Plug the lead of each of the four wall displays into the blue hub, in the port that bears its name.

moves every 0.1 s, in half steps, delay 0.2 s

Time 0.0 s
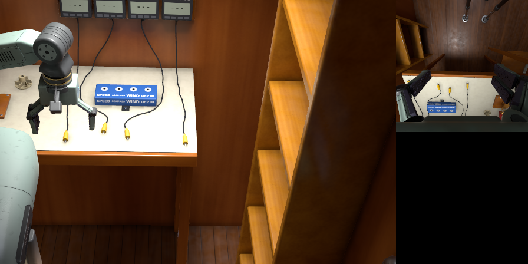C542 R436747517500600500400500494120e355722528

hold
B500500494
B502499480
B503498462
B504496448
B504496444
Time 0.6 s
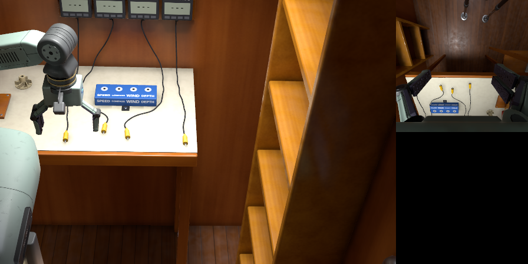C542 R441746515500600500400500497120e358722529

B504497449
B503498463
B501499482
hold
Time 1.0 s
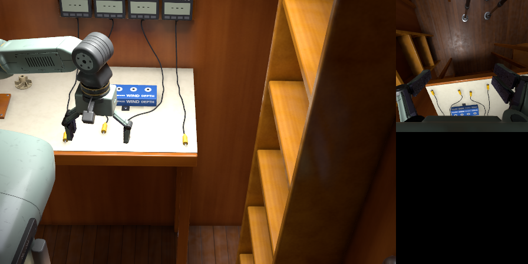C542 R460747509500600500401500513120e380722535

hold
hold
hold
hold
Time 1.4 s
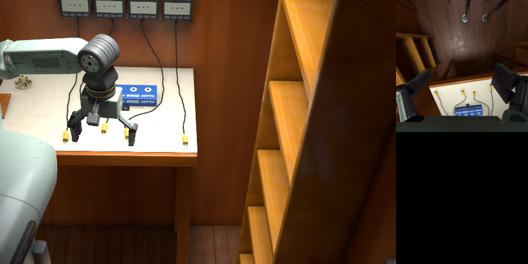C542 R461747508500600500401500514120e384722536

hold
R502504514500496500486
R503510532500490500477
R504518550502470501500
R506522560502446501467
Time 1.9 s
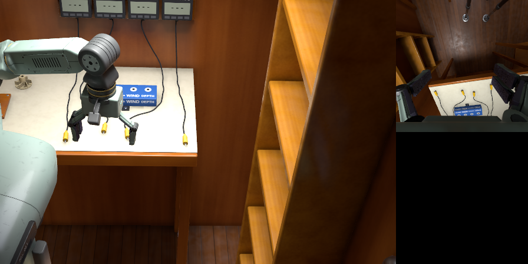C542 R462747509500600500401500513120e384723536

R507520562503424499500
R506520560504410500469
R506520560505400502500e489472480
R507522558504398502472e501486492
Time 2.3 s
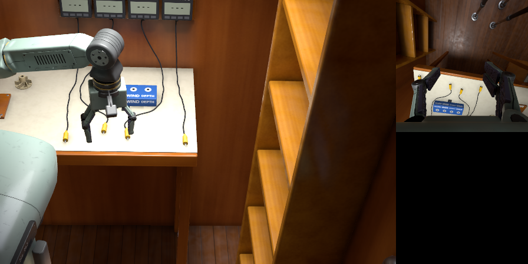C542 R463751520500600501402500478091e380721534

R508522556504400502500e510506507
R506522555503400503477e511502505
R506524555503398503500e515510511
R506522555503400503484e515504507
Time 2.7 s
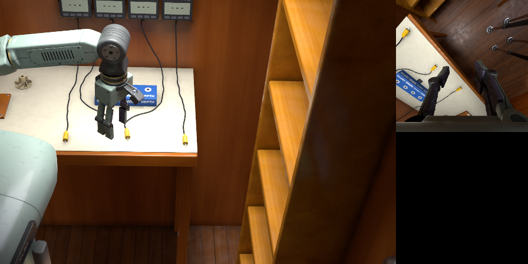C542 R464756533497600502443500418054e379718532

R507524558501398503500e516508509
R508526556501398503500e515510511
R507528553500400504500e515504507
R504528554500400504500e512518512
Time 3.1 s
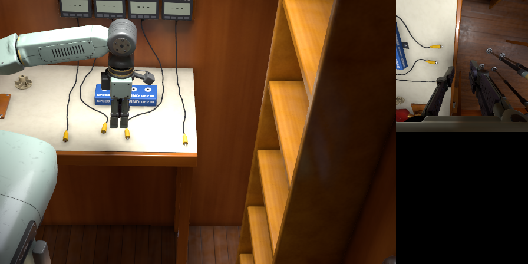C542 R466761547493600498524499403032e383720534

R505528553499400502500e510522513
R505532553499398502500e506510507
R505536553499398502500e502508505
R506538551498404499500e501526513
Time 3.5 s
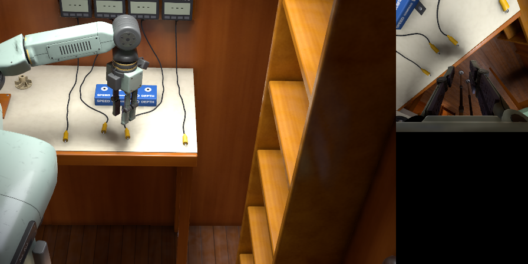C542 R467768558495599491584500445032e386723537

R503552552498418499500e499536517
R504560550498436499500e501532513
R503554532500464500500e500522509
R502538514502488501500e499518506
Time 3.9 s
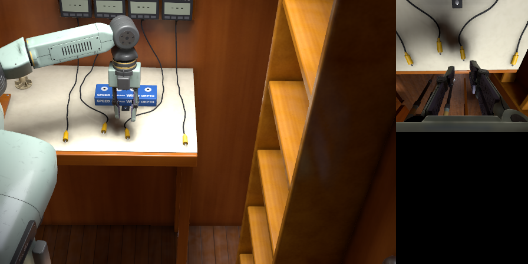C542 R468777569501599488600500507032e386728539

R500520504e498510504
hold
hold
hold
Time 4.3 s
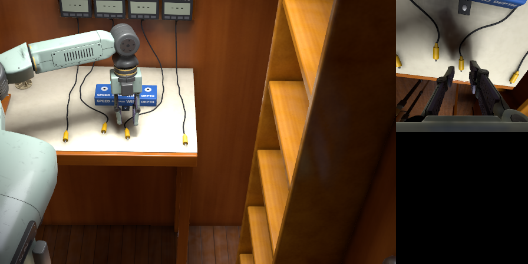C542 R469784572502599488598500518032e387732541

R500500500
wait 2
R500514500
R497528501498500499497
R497544501
R497550501500500500495
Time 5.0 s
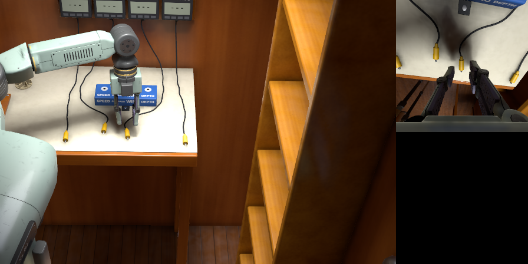C542 R469785572502599488598500517032e386732541

R500540500
R500526500
R500512500
hold
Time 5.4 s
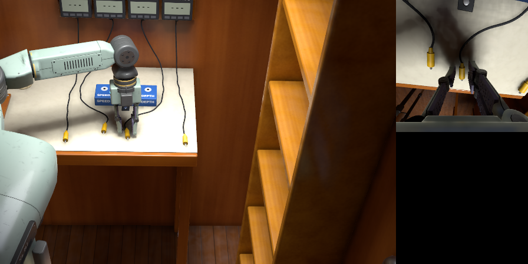C542 R468794573502599488598500517027e385736542

hold
R500506500498500499473
hold
hold
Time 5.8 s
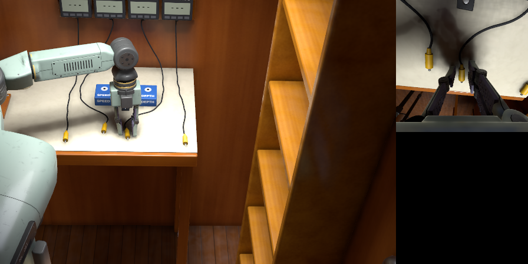C542 R468795573502599488598500517027e385737542

hold
hold
hold
hold
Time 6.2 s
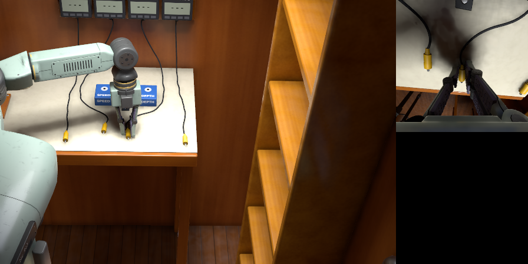C542 R469796573504599488599499517014e385737542

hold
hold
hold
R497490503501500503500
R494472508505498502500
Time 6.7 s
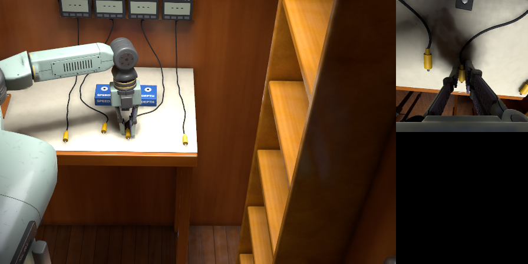C542 R469796573503599488599499517013e385737542

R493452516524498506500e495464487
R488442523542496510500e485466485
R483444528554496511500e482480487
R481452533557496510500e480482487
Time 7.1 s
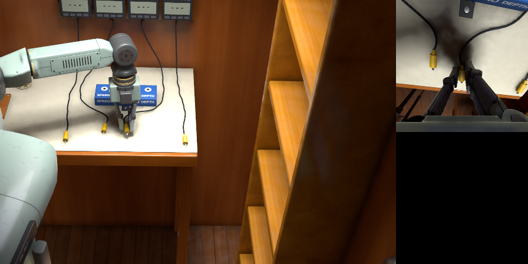C542 R467790575501600495598500518014e384733541

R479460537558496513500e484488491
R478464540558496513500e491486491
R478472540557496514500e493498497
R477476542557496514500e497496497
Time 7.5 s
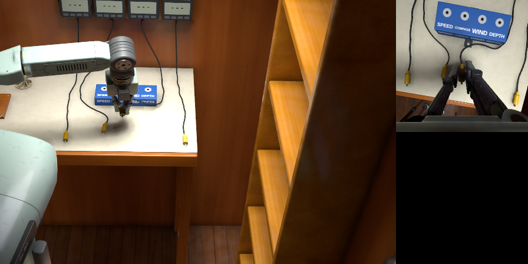C542 R463780581493593535598500521014e381729538

R475482546557496514500e500490496
R473488547557494514500e500508504
R473494547557496514500e505516509
R474504548557496514500
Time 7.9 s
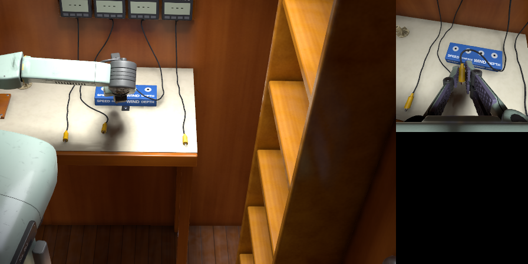C542 R459775590483570569597500524013e380728537

R476508549556496516500
R477514547553496515500
R479518543543496512500e531504509
R481522538529498509500e525504507
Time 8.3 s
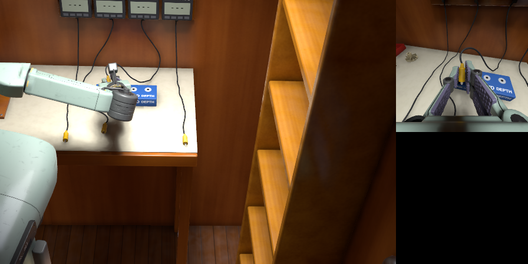C542 R453774601474534590596500528013e382730539

R485520533515500505500
R491518525504500502500
R495512515
R497506507
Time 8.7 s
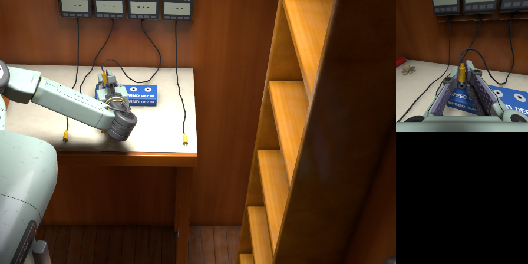C542 R449779609471511595596500529013e387732541

hold
hold
hold
hold
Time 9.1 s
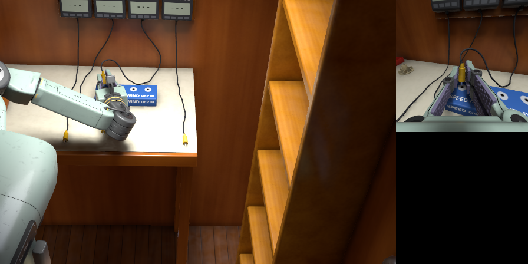C542 R448780611471511595596500529013e386733541

hold
R499506506502500501500
R500512511
R500514509
R501510503
R500508500
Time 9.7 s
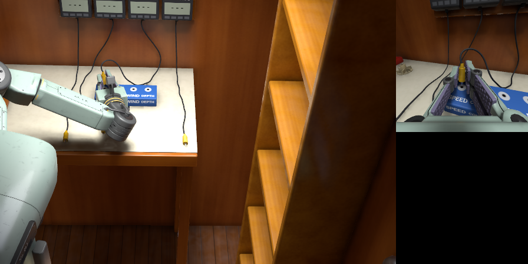C542 R448782612471510595596500529013e387734541

R500508500
R500510500
R500512500
hold
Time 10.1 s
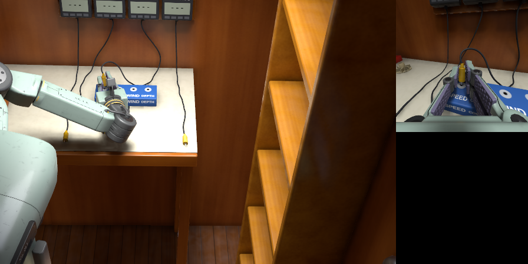C542 R448784613471510595596500529013e387735542

hold
R501506498
R502508495
R503508493
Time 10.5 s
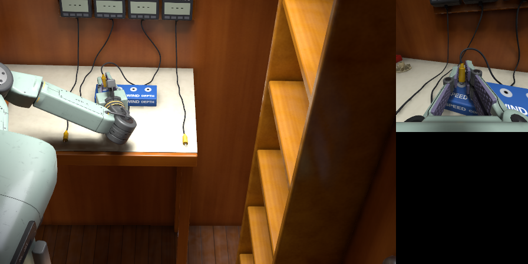C542 R448784612471509595596500529013e387736542

R505508489
R503508488
R504508486
hold
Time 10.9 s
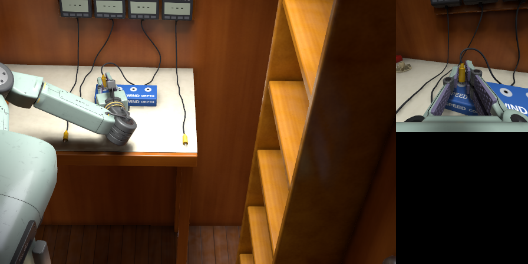C542 R448785612471508595596500529013e388736542

hold
hold
hold
hold
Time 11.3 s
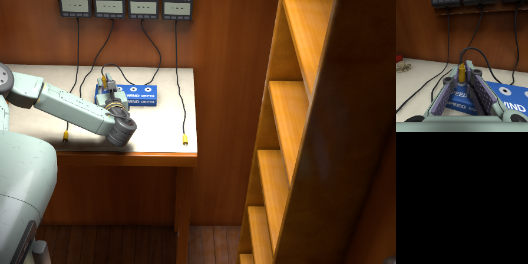C542 R448785612471508595596500529013e388736542

R504508491
R505510489
R506510487
R504510486
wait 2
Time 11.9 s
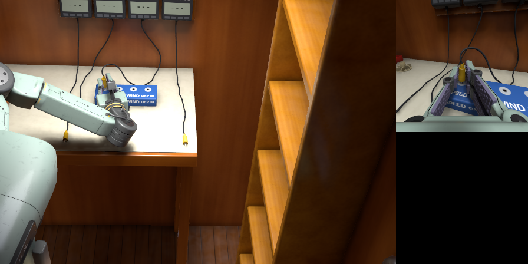C542 R448785611471507595596500529013e388736543

R503510493
hold
hold
hold
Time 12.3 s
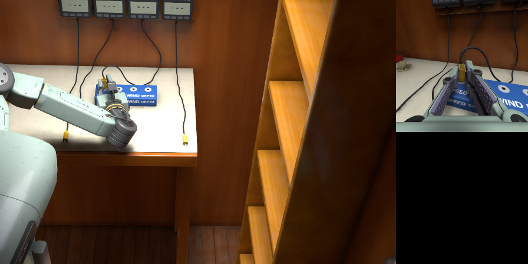C542 R449785610471508595596500529013e388736543

R500514500
R498520504
R500530504
R500536504
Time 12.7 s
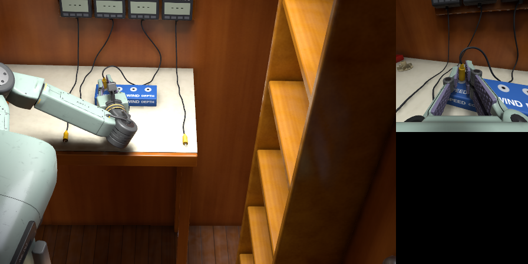C542 R449785610471508595596500529013e388737543

R500536504
R500530504494502499500
hold
hold
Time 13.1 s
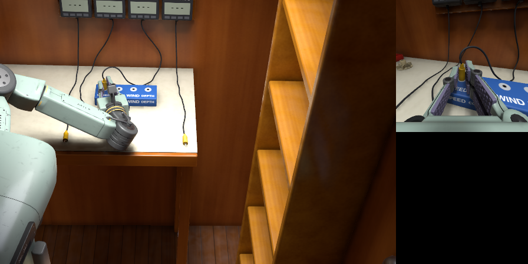C542 R449786610470506595595499530013e389738543

R501518503
R501508503
R501502503
R499498502
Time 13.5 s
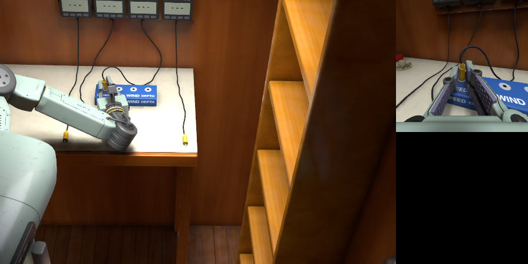C542 R449786610471507595596500529013e389738543

hold
hold
hold
R502498501500500500519
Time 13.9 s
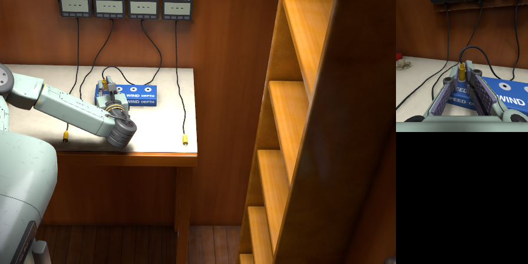C542 R449786611471510595596500529013e388737543

hold
R500498500
hold
hold
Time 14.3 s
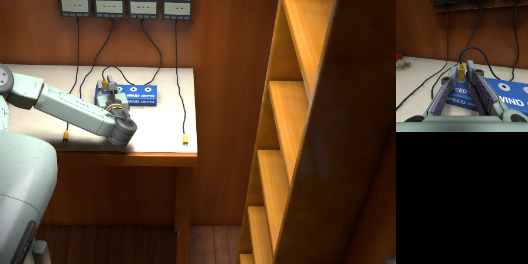C542 R449786611471510595596500529022e388737543

hold
R501500498
R504494486498500499500e503488497
R506486472493502497500
R507478459475504493500
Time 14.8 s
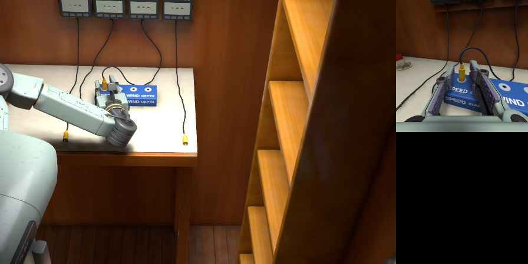C542 R449786611471510595596500529032e387737543

R504478456455508489500
R507478455445510486500e431484474
R505482459443512486500e432512481
R504486462442512487500e441516485
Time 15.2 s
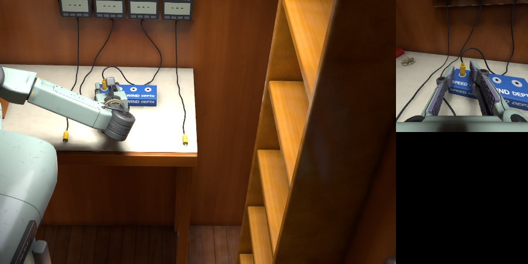C542 R450782603475528593597500526032e382731539

R501488463439512488500
R502490461441512489500
R502494461441512491500
R501496463440512493500
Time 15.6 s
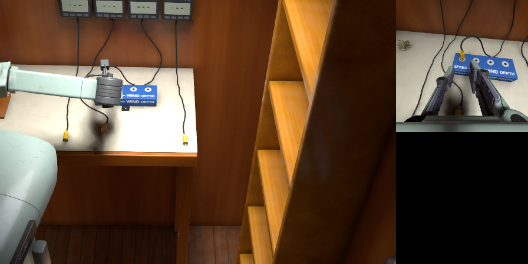C542 R451779594487565574599501517032e370733535

R503500464440512493500
R502506466441510495500e515512511
R502512466440510497500e524514515
R501520468440512497500
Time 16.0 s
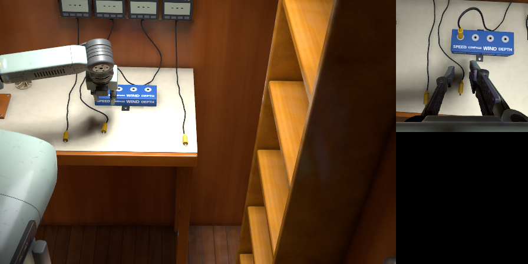C542 R451777586497591540600500508032e368736536

R501528472445512500500e534524522
R501532483460508502500e527514514
R500530489478504501500e515502507
R500520496489502500500e504496500
